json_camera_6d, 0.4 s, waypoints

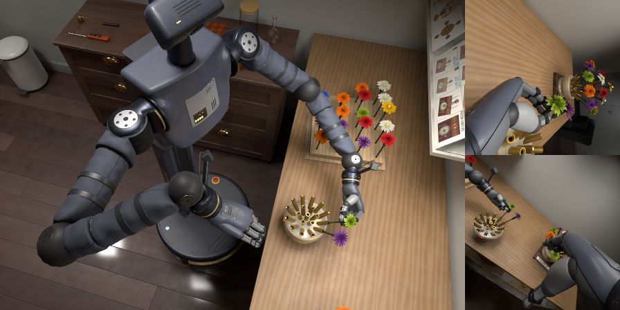R 11 180 876, 1 54 84, 98 16 -11, 96, tips 15 -12 123, 21 106 124, 4 106 125, -13 107 122, -28 104 102. L 376 222 1176, -64 62 -45, -61 -77 -19, 3, tips 15 -36 124, 23 -55 125, 7 -55 125, -10 -43 56, -22 -42 51. Base. Camera 2076, -1 -54 -84
{"right": {"position": [0.011, 0.180, 0.876], "rotation": [0.199, -0.826, 0.528, 0.980, 0.163, -0.114], "gripper": 0.096, "thumb": [0.015, -0.012, 0.123], "index": [0.021, 0.106, 0.124], "middle": [0.004, 0.106, 0.125], "ring": [-0.013, 0.107, 0.122], "little": [-0.028, 0.104, 0.102]}, "left": {"position": [0.376, 0.222, 1.176], "rotation": [0.464, -0.149, -0.873, -0.610, -0.768, -0.193], "gripper": 0.003, "thumb": [0.015, -0.036, 0.124], "index": [0.023, -0.055, 0.125], "middle": [0.007, -0.055, 0.125], "ring": [-0.010, -0.043, 0.056], "little": [-0.022, -0.042, 0.051]}, "base": [0.000, 0.000, 0.000]}

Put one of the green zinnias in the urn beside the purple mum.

{"right": {"position": [0.011, 0.180, 0.876], "rotation": [0.201, -0.825, 0.528, 0.980, 0.166, -0.112], "gripper": 0.096, "thumb": [0.015, -0.012, 0.123], "index": [0.021, 0.106, 0.124], "middle": [0.004, 0.106, 0.125], "ring": [-0.013, 0.107, 0.122], "little": [-0.028, 0.104, 0.102]}, "left": {"position": [0.376, 0.222, 1.176], "rotation": [0.463, -0.158, -0.872, -0.618, -0.763, -0.189], "gripper": 0.010, "thumb": [0.015, -0.033, 0.124], "index": [0.024, -0.059, 0.125], "middle": [0.007, -0.058, 0.125], "ring": [-0.010, -0.044, 0.056], "little": [-0.021, -0.041, 0.052]}, "base": [0.000, 0.000, 0.000]}
